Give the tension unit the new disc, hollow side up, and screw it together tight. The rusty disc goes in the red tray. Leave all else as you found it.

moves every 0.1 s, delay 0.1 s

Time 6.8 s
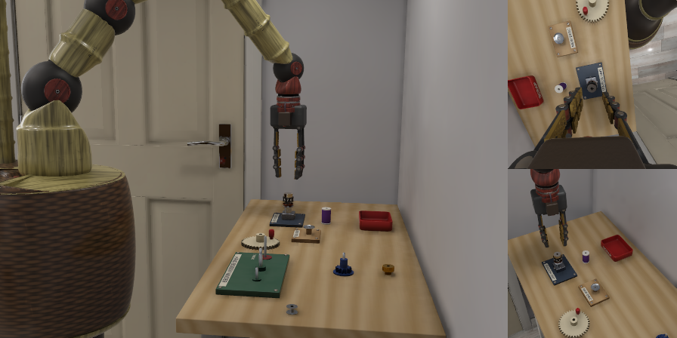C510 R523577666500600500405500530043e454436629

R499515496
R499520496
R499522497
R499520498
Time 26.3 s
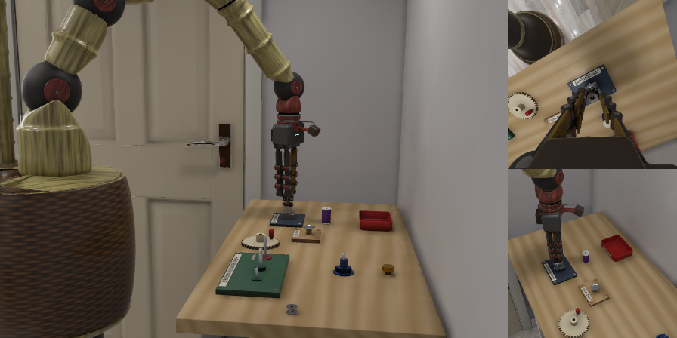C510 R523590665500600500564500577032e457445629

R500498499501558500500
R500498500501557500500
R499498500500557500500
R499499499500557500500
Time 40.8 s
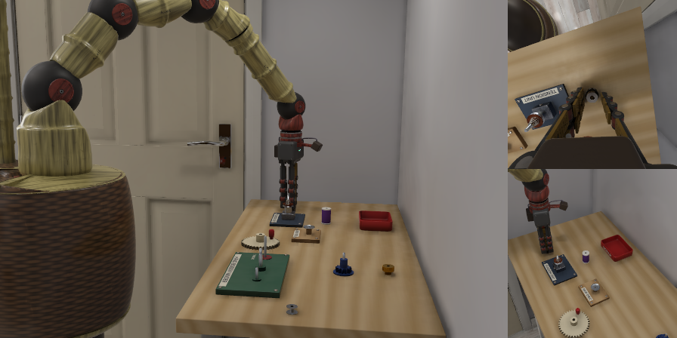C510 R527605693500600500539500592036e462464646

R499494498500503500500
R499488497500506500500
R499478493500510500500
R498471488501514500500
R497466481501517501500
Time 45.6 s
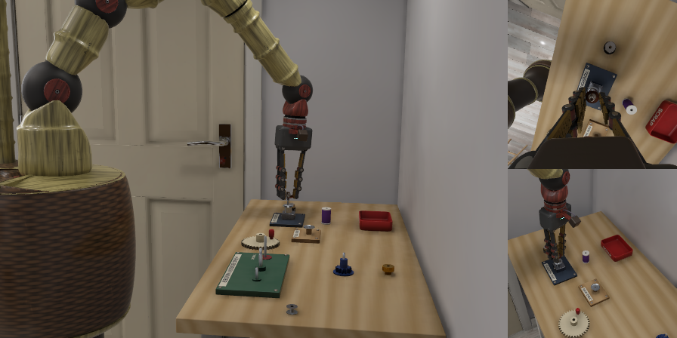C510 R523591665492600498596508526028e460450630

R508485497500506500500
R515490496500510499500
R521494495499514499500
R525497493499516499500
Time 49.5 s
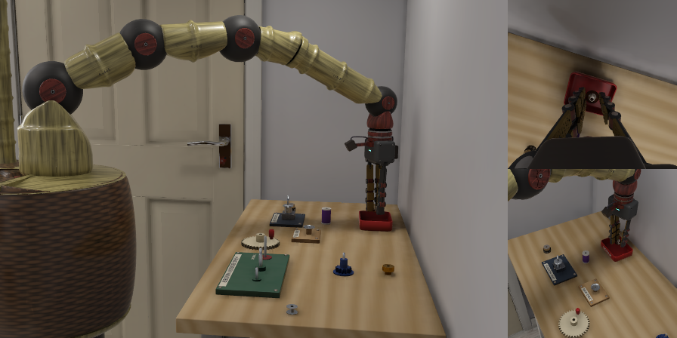C510 R582599652500600500519500402028e489488623

R500509502
R499513502
R498514501
R499510500
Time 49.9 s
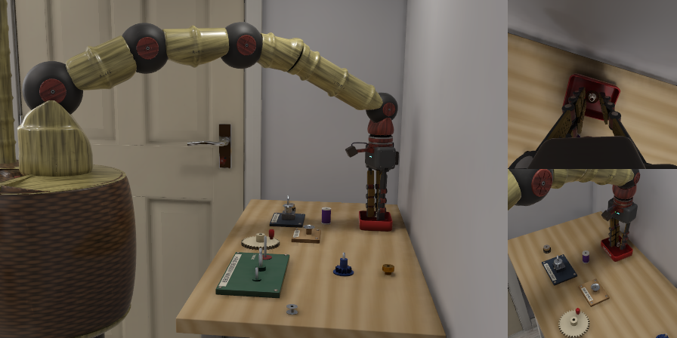C510 R583604653499600500519500402028e490492624

R498506499
R497503499500500500507
R498499500
hold
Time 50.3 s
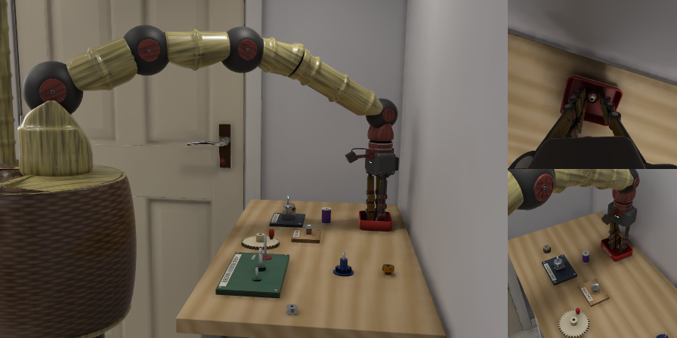C510 R583607653500600500519500402028e490494624

hold
hold
hold
hold
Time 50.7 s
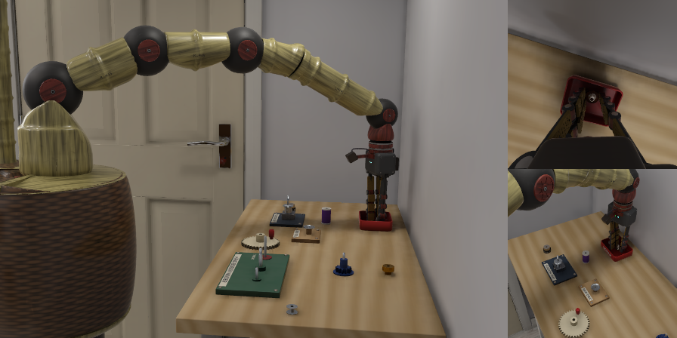C510 R583607653500600500519500402029e490495624

hold
hold
hold
R498493500
R497486500
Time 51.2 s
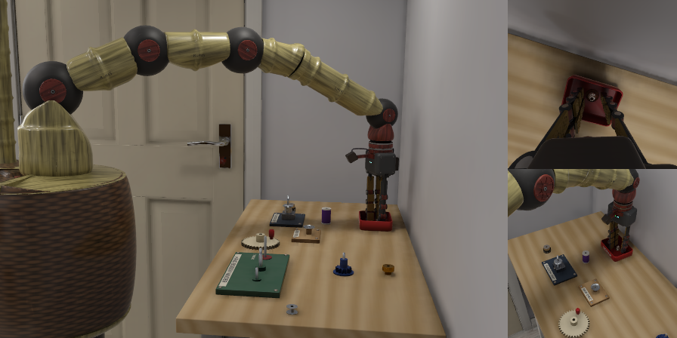C510 R583607653499600500519500402035e490495624

R495475498
R491467496500500499500
R485461492501500498500
R478461489501501496503
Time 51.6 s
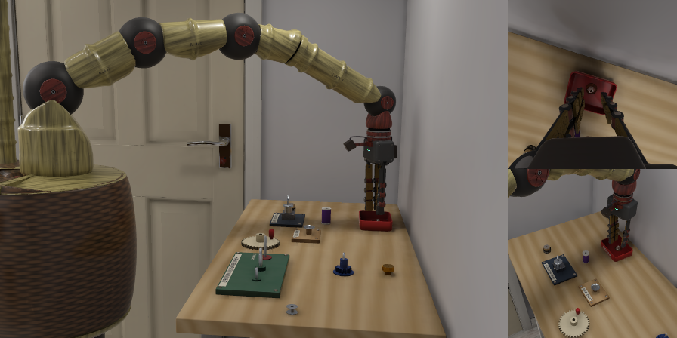C510 R582599653500600500519500402035e488486623

R474466486502501492500
R473473485503501489500
R473480485504501486500
R473484485505501485500
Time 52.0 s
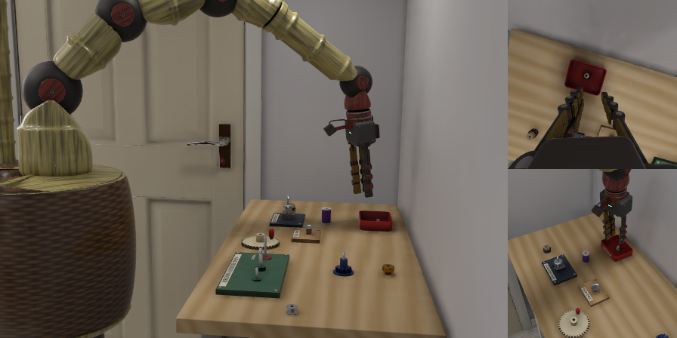C510 R571584646514599504518501402038e476462618

R470487484504501487500
R467490482502502491500
R466497481500502498500
R466503481498501506500
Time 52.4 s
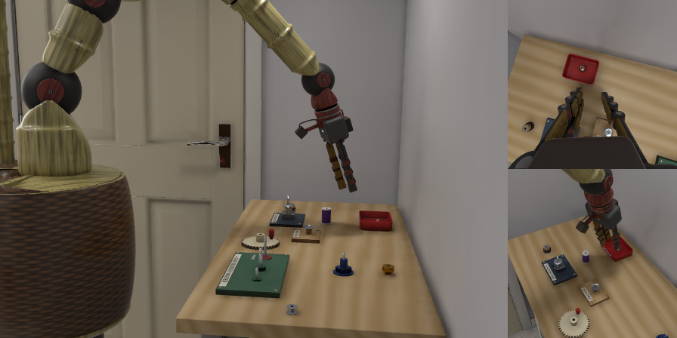C510 R558580639531595508516503401038e461446613

R469509483497501513500
R471512484496502516500
R471515484496502517500
R470517483496502515500
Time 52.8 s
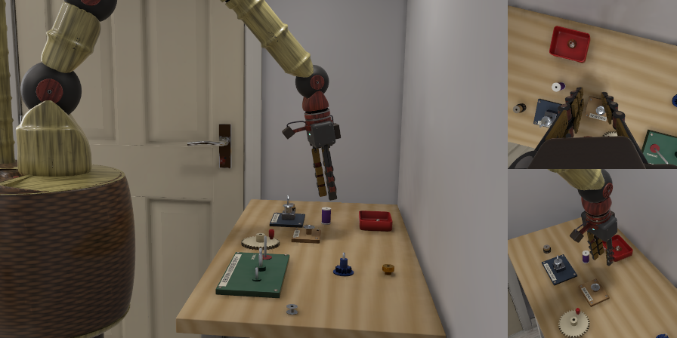C510 R547584633517598505514502401038e459444610

R471519484497502511500
R474520486498501507500
R481518491
R489515495500501501500
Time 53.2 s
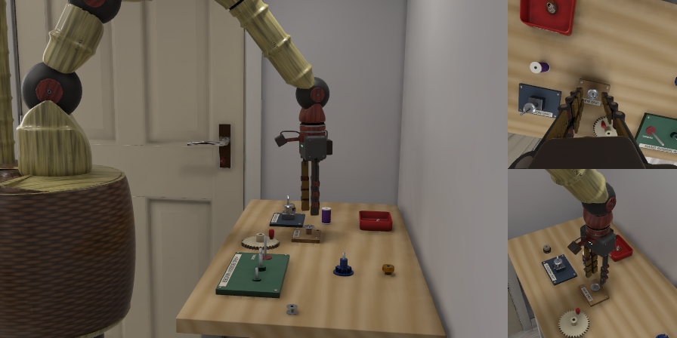C510 R535593626500600500511500401038e463447609

R495509498
R498505499
hold
hold
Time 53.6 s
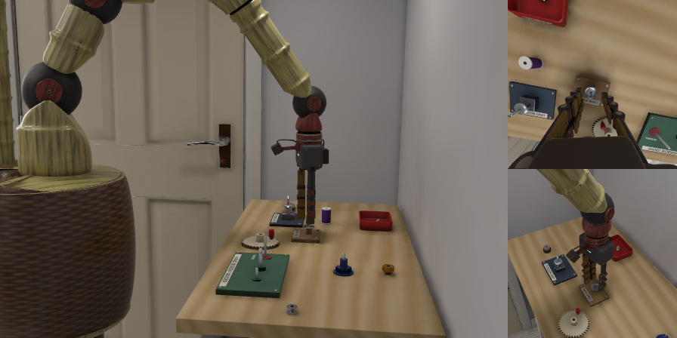C510 R533597625500600500510500401038e464449609

Re511498503
hold
hold
R499501501
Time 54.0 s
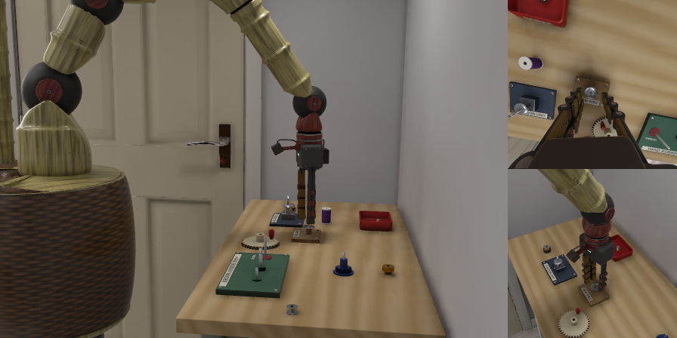C510 R533597625500600500510500401038e464448609

R499504502
R499507503
R500509502
R500508501
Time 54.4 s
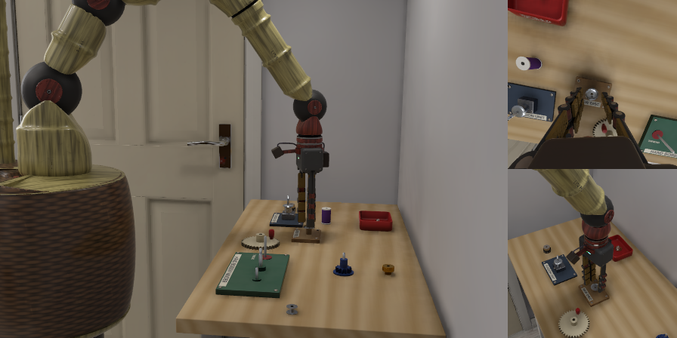C510 R533599625500600500510500401038e466450610

R499504501
R498501500
R498499500
hold
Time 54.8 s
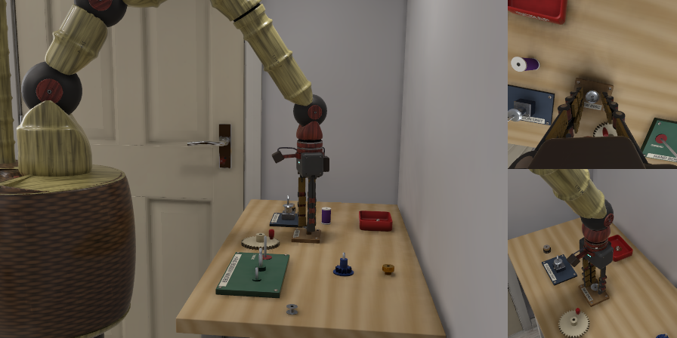C510 R534602626500600500510500401038e467452610

R499498500500500500480
hold
hold
hold
hold
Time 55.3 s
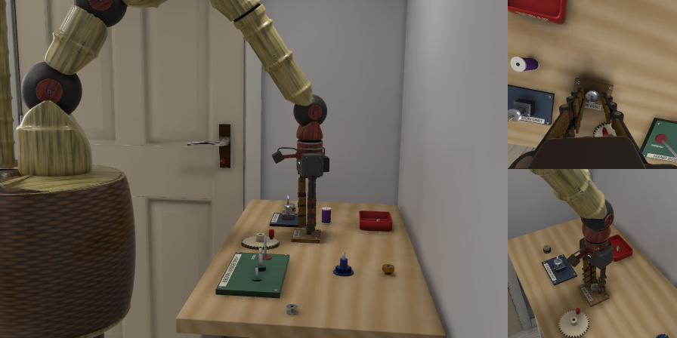C510 R534602625500600500510500401032e467452610

hold
hold
hold
hold
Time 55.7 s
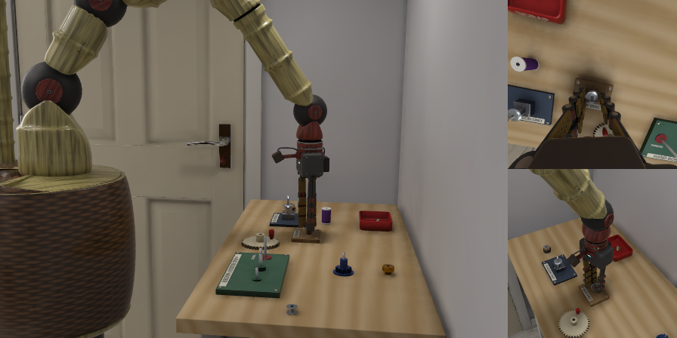C510 R534602625500600500510500401028e467452610

hold
R499495501
R499492501
R498486501
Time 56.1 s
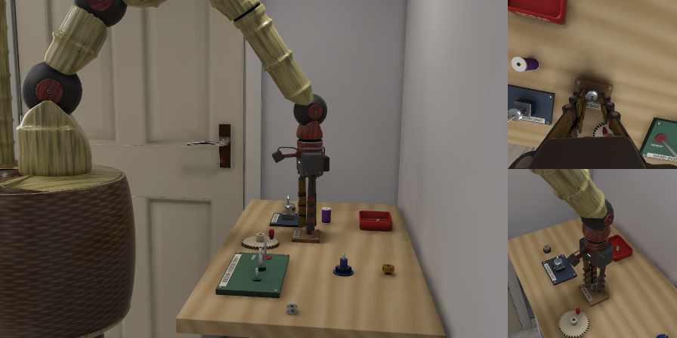C510 R534601626500600500510500401027e467452610

R497481502500499500500
R497474508500498500500
R495470516500497500500
R491472526499495500500
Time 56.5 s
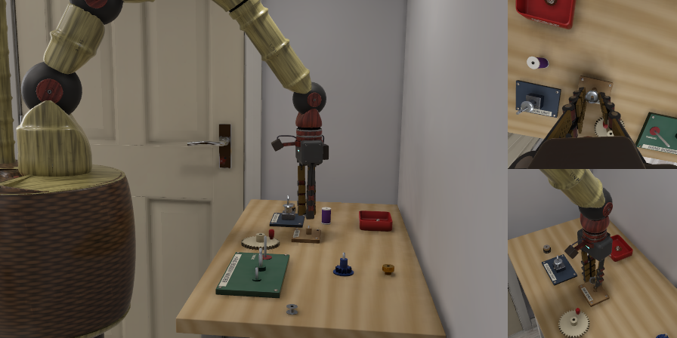C510 R533593628500600500512500401027e463447610

R489476535499493500500
R487485543500492501500
R486492547501491501500
R485498548501490500500
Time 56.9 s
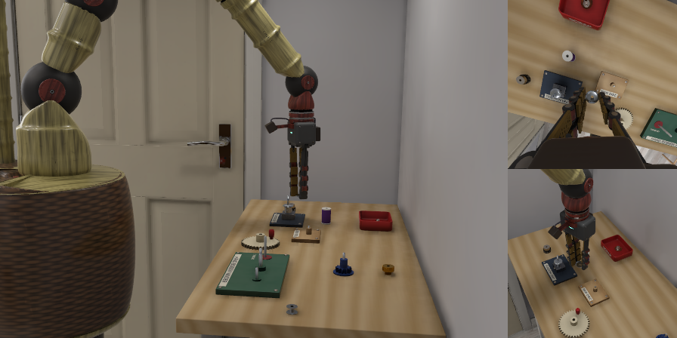C510 R529585643500600499522500403027e458442616

R485499547501491500500
R487500540501492500500
R490502530501494500500
R494504517501496500500
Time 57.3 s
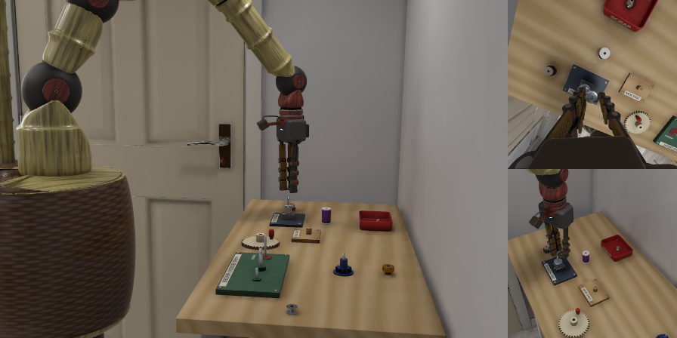C510 R524586661500600500535500406027e455443626

R497506508
R499506502
R500503499
R500500498
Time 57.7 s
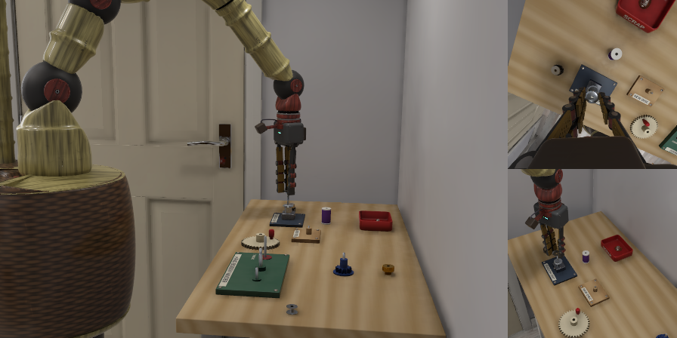C510 R523589665500600500537500407027e455445629

hold
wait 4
R500499499
hold
hold
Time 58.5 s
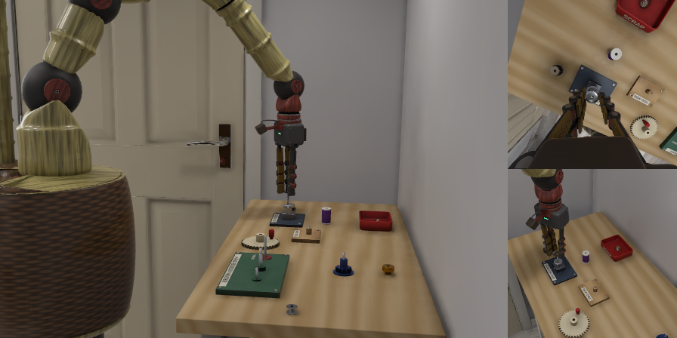C510 R523589665500600500537500407027e456446629

hold
R499500498
R499501498
R499503499
R499503499
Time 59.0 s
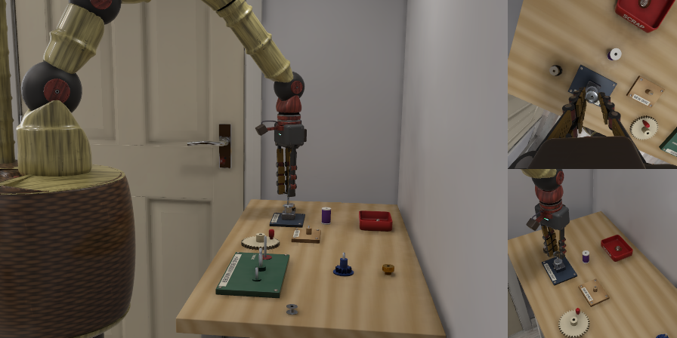C510 R523589665500600500537500407027e456446629

R499503499
R499502499
hold
hold
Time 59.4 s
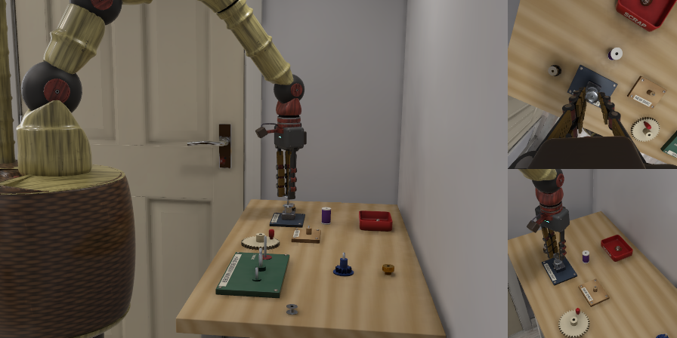C510 R523591665500600500537500407027e457447629

hold
R499501499
R499504499
R499508499
R500510499
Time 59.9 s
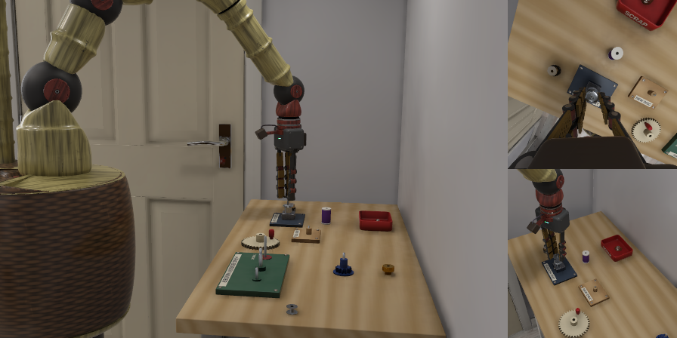C510 R523593665500600500537500407027e457448629

R500508499
R500510500
hold
hold
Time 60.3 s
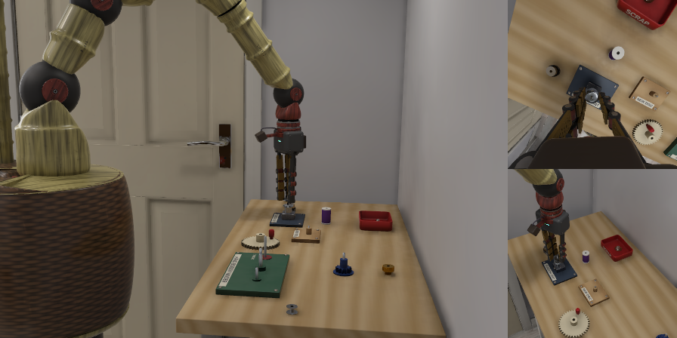C510 R523595665500600501537501407027e459449630

R499497499
hold
hold
hold
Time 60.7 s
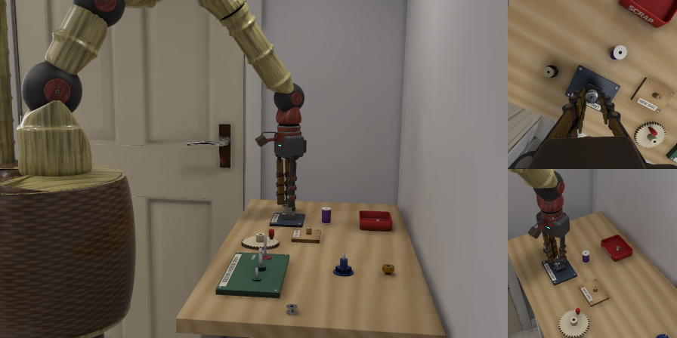C510 R523597665500600500537500407027e459450630

hold
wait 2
R499497499500500500510
hold
hold
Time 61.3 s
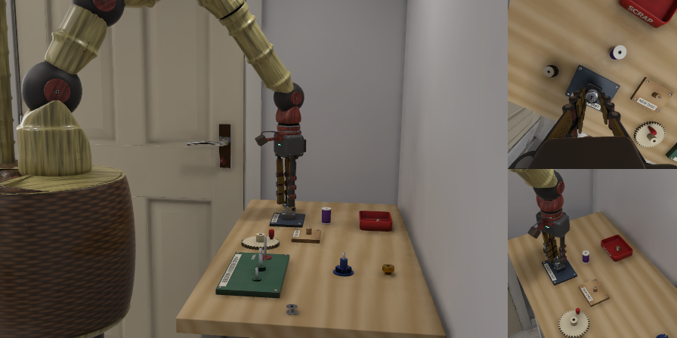C510 R523596665500600500537500407027e459450630

hold
hold
hold
hold
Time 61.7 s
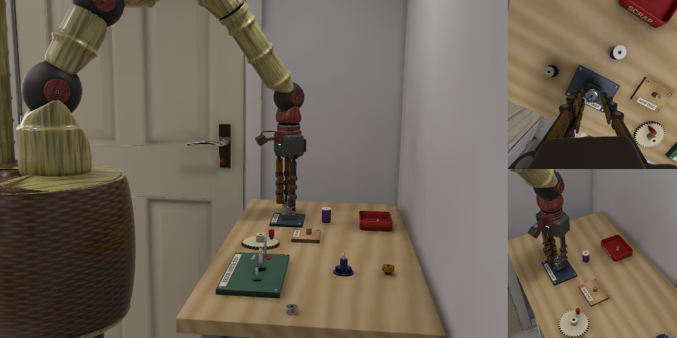C510 R523596665500600500537500407038e459450630

hold
R500496499
R500491499
R500483499500500499500
R501475499
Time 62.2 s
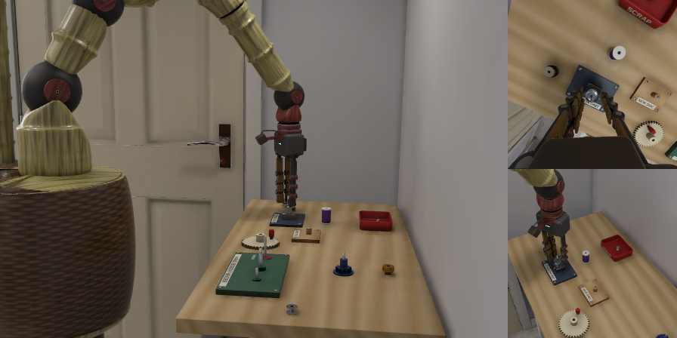C510 R523595665500600500537500407038e458449630

R506470498501501497487
R515471497503502494500
R525476495505502491500
R534481493506503488500
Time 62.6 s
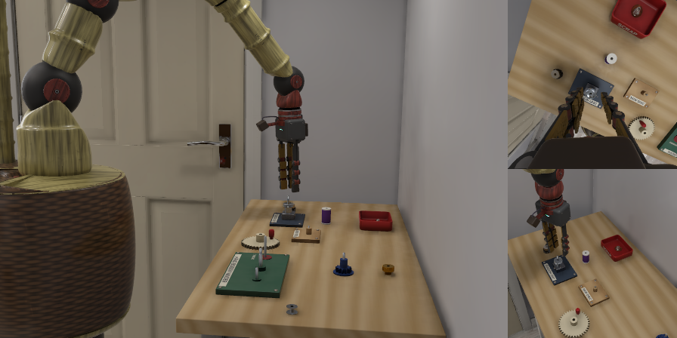C510 R526585664505600502535500407038e454443627

R539484492507504485500
R541485492507504484500
R542487492506504487500
R543490492504504491500
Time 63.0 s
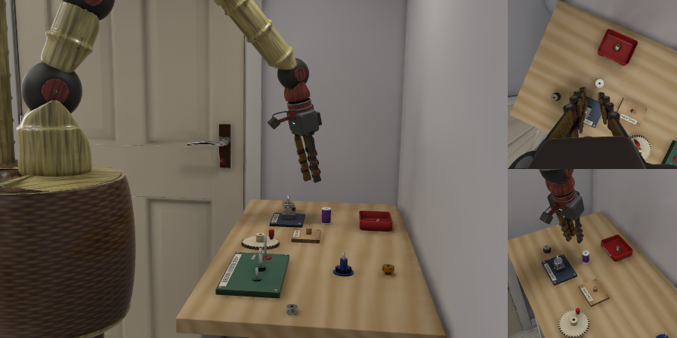C510 R540579662521597509532502405025e453441622

R542497492501504497500
R539503492498504504500
R534509492496503510500
R531510493495503514500
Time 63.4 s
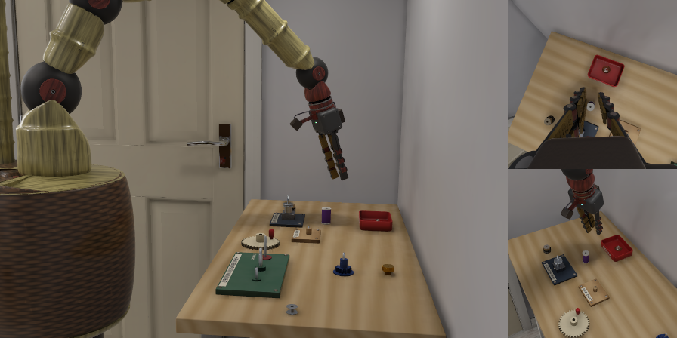C510 R558577659530595512526504404025e461447620

R528513493494502515500
R527515494495502514500
R526521493496502511500
R525527494497502507500
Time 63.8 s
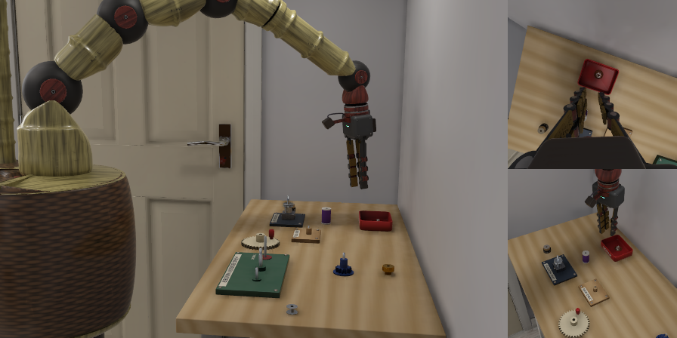C510 R573583656507600503522501402025e478465623

R520531495498502503500
R514529497
R507520499
R502511500
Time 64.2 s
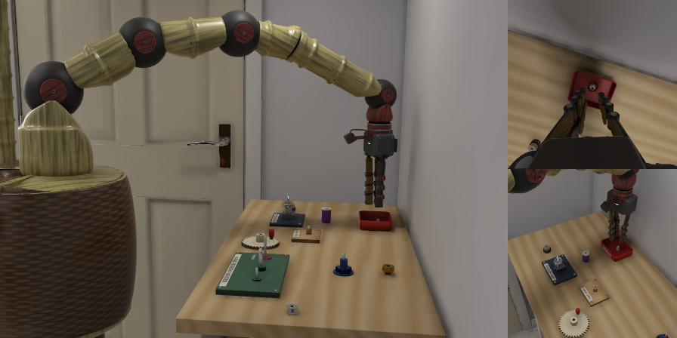C510 R582596653499600500520500402025e488486624

R499504500
Re506510502
hold
R499498500
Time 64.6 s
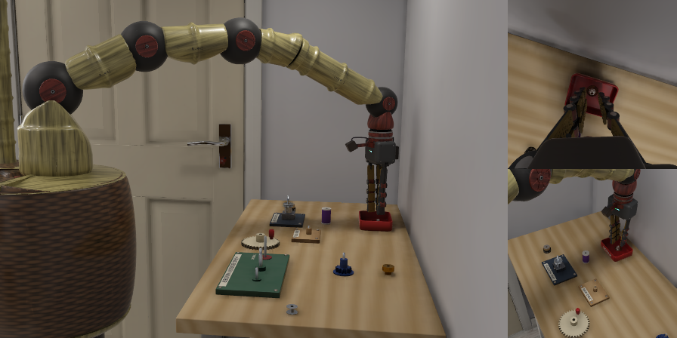C510 R583600653500600500520500402025e489489624

hold
hold
hold
R497498501
hold
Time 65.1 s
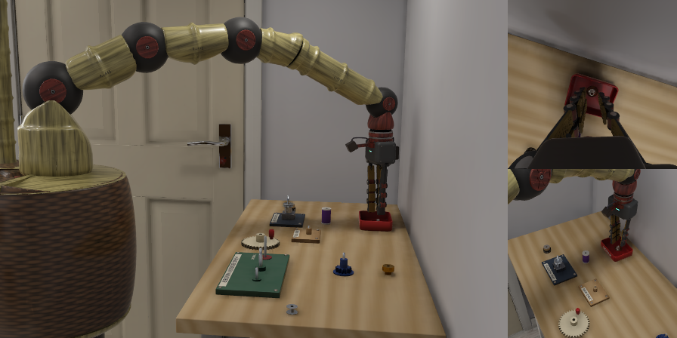C510 R583600653500600500520500402025e489489624

hold
hold
R498499499
R498502499
R498507500
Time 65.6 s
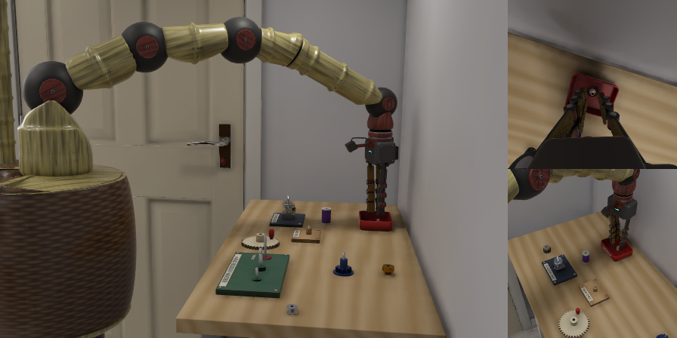C510 R583600654500600500520500402025e489489624

R498510500
R498511500
R498509499
R498506500
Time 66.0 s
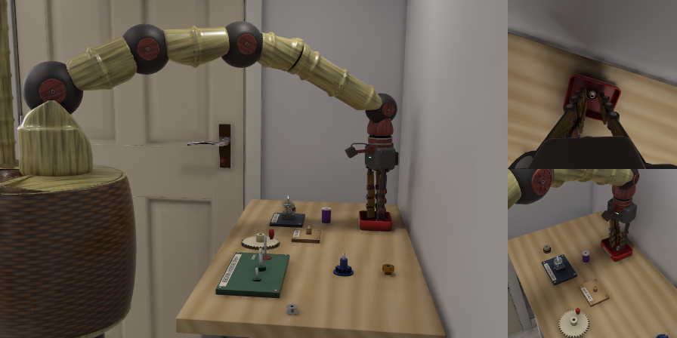C510 R583604654500600500520500402025e490492624

R498501500
R498499500
hold
R498498500500500500485
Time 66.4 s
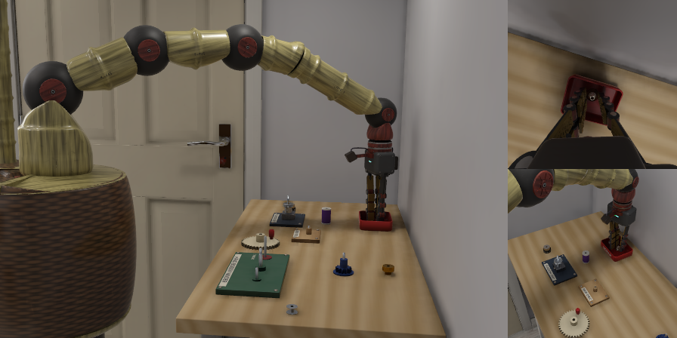C510 R583606653500600500520500402025e490493624

hold
hold
hold
hold
hold
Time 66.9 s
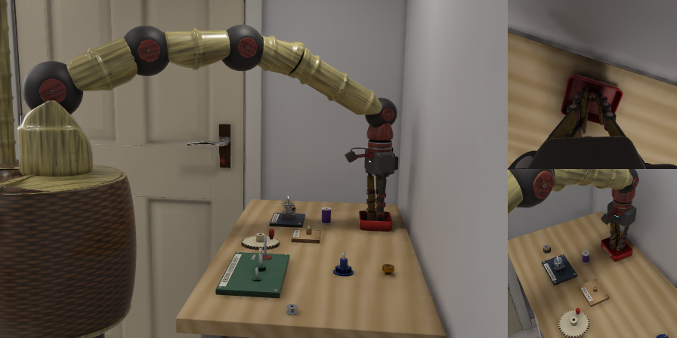C510 R583607653500600500520500402016e490493624

R498498500500500500497
R498495500
R498492500
R498489500
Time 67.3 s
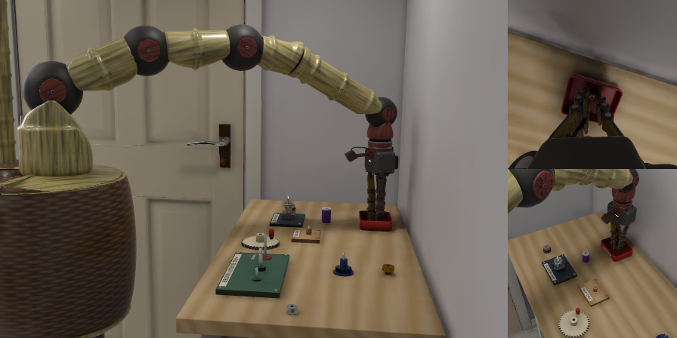C510 R583606653500600500520500402010e490493624

R498488500
R498491500
hold
hold
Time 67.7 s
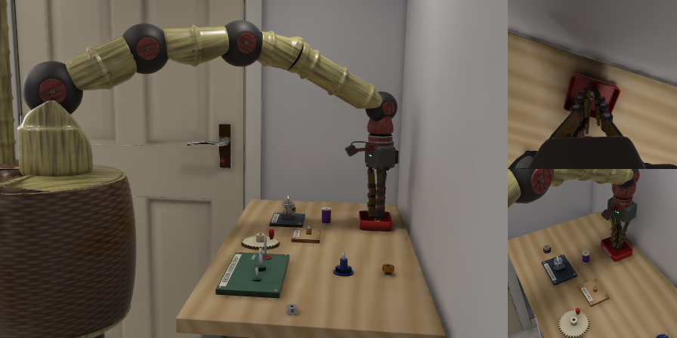C510 R583602653500600500520500402008e490491624

hold
hold
R497499500
hold
R498501500
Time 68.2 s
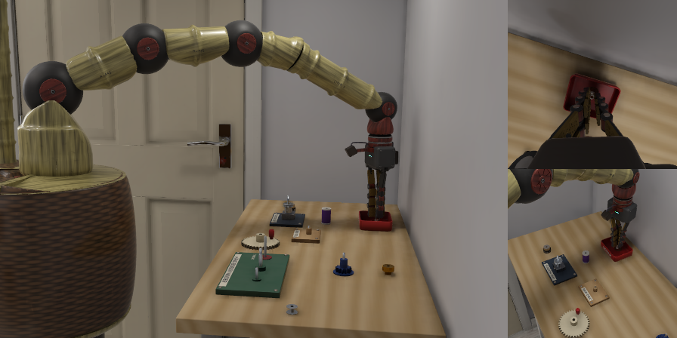C510 R583603653500600500520500402008e490491624

R499502500
R498502500
R498500500500500500514
hold
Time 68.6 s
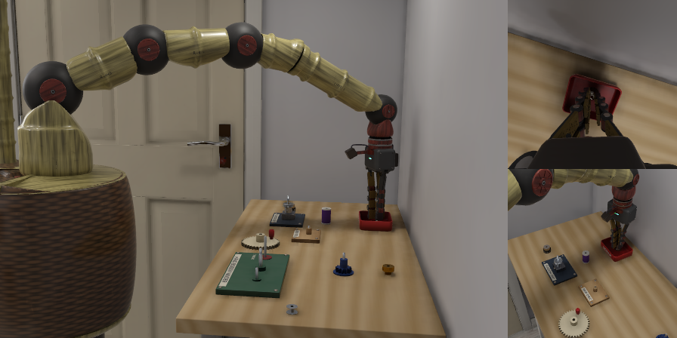C510 R583604654500600500520500402008e490492624

hold
hold
hold
hold
